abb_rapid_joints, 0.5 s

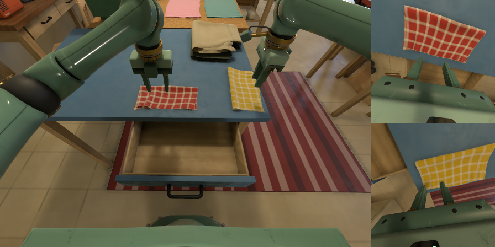R joints 103 41 -85 84 127 -114 -6, 592 -249 892, 0 0 -100, 100 -6 0, 34. L joints 86 19 -63 86 125 -140 113, 563 93 882, 0 0 -100, -1 -100 0, 50. Torso joints 211. Base. Head 0 57. Camera 194 0 1230, 54 0 -84, 0 -100 0
T_ROB_R: MoveAbsJ [102.7,41.0,-85.4,84.0,126.7,-114.5,-5.9], vmax, fine, tool0;
T_ROB_R: g_MoveTo 33.8;
T_ROB_L: MoveAbsJ [86.4,19.0,-63.3,86.1,124.6,-139.7,113.4], vmax, fine, tool0;
T_ROB_L: g_MoveTo 49.9;
Set_torso [210.7];
Set_base [0.0,0.0,0.0];
Set_head [-0.1,57.2];

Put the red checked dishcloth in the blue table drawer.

T_ROB_L: MoveAbsJ [78.8,9.4,-55.8,70.1,105.1,-134.9,95.9], vmax, fine, tool0;
Set_base [0.1,0.0,0.0];
